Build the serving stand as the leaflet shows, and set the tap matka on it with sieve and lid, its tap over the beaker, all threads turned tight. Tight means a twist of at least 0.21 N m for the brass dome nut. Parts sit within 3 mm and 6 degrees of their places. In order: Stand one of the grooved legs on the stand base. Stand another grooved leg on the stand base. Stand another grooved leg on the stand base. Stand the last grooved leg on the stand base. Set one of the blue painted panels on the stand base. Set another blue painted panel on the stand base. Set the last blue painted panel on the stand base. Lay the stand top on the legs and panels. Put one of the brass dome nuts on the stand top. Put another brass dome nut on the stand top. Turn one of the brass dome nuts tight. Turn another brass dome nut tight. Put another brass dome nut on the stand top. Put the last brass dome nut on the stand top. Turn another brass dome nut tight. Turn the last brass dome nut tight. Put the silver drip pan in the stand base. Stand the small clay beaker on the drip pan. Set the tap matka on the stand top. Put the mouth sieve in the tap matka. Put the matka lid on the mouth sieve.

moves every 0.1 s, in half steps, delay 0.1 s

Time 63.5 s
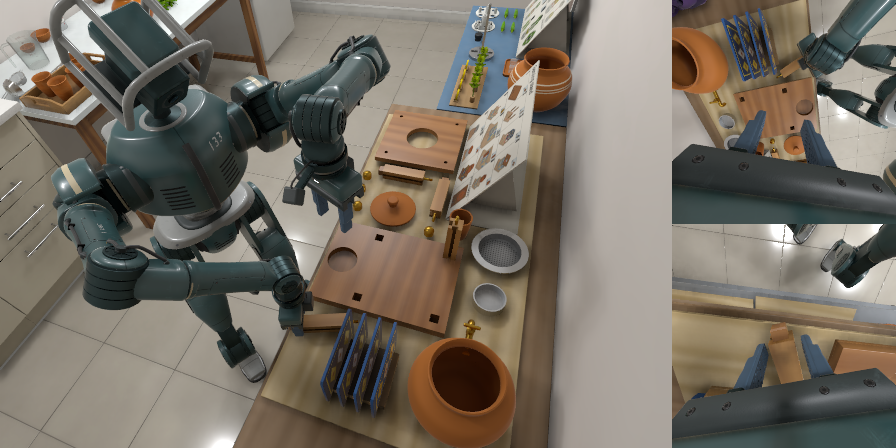C550 R458730364499600500500500600046e403629338 L488639370501600499430501571049e504607440

R500516500
R500504500500498500460
R500500500500500500460
R500500500500500500460
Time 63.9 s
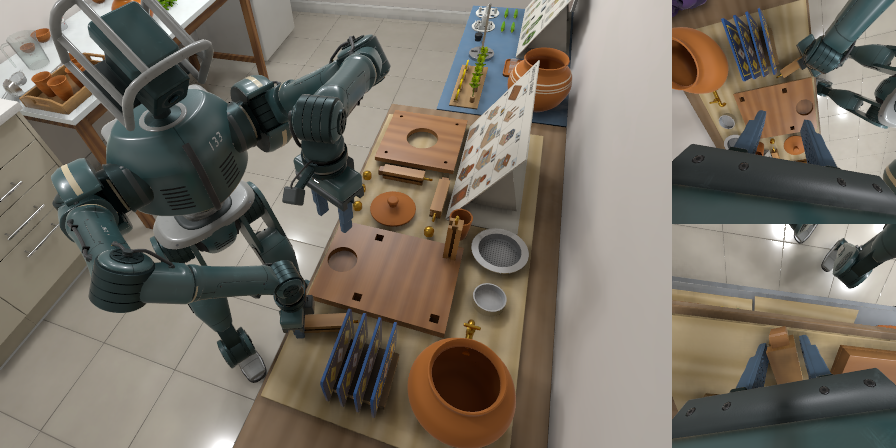C550 R458733364499600500499500600038e404632338 L488639370501600499430501571049e504607440

R500500500500500500467
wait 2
R500496500 L500502500
R500476500 L500514500
R502452500500498498500e484466499 L500526502
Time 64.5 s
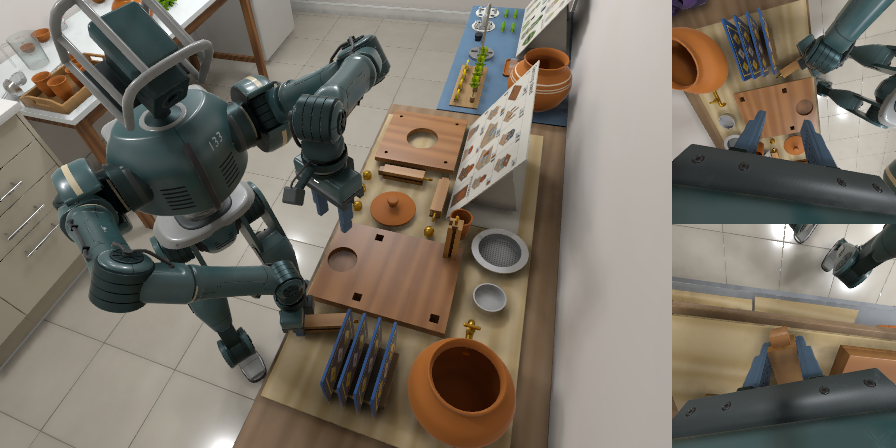C550 R458732364499600500499500600032e404631338 L488640370501600499430501571049e504607440

R506432503511492486500e459462482 L500530502
R509420506523484474500 L500526500
R517422509534474462500 L498514500
R526430513538470450500
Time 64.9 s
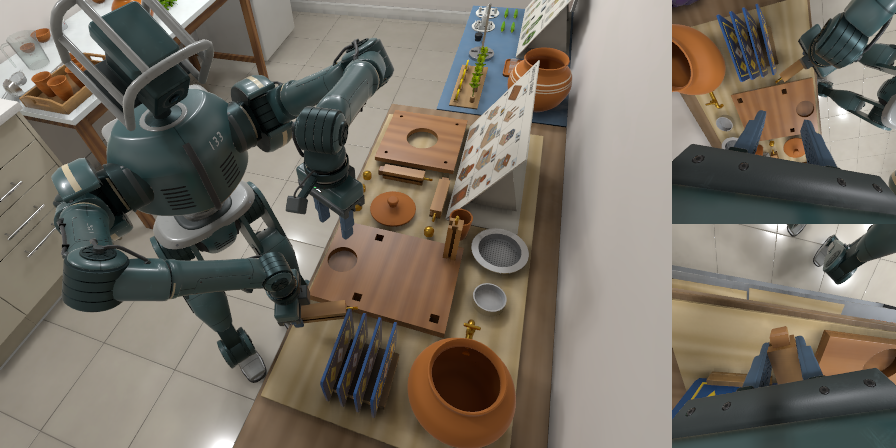C550 R459719364509599508493492599032e395625334 L488645370501600499430501571049e506609441

R536436515540470443500 L500500500
R542442514538470440500
R546448513534472439500
R550452514531476437500
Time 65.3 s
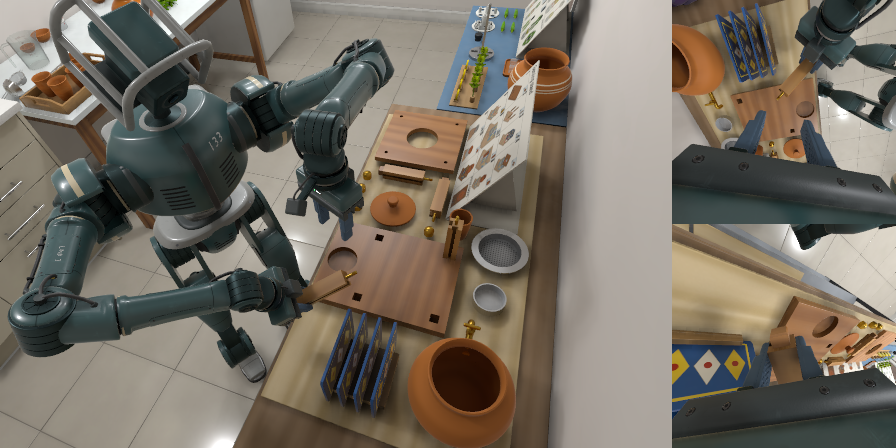C550 R466705368540582541463474589032e375637322 L488646370501600499430501571049e506609441

R554456515528480432500
R555456513526482430500
R557454511526486430500
R557454509524490431500
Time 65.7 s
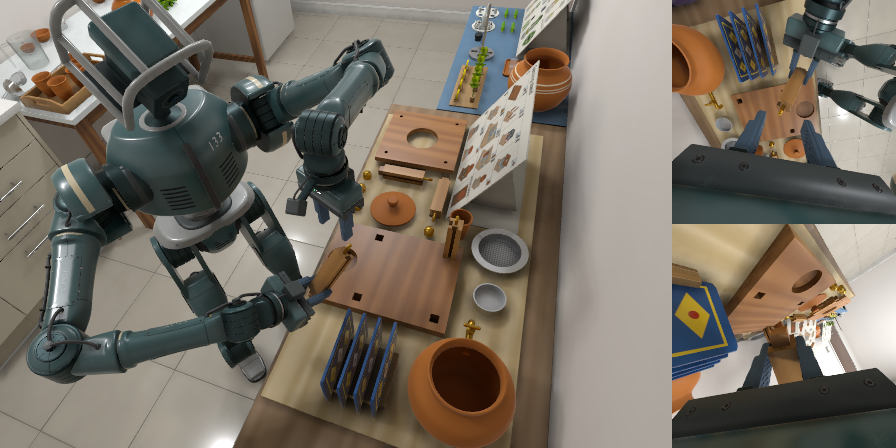C550 R477695371563544564438480576032e369664321 L488646370501600499430501571049e506609441

R551458508520494441500
R542466506515498454500
R524480505509500473500
hold
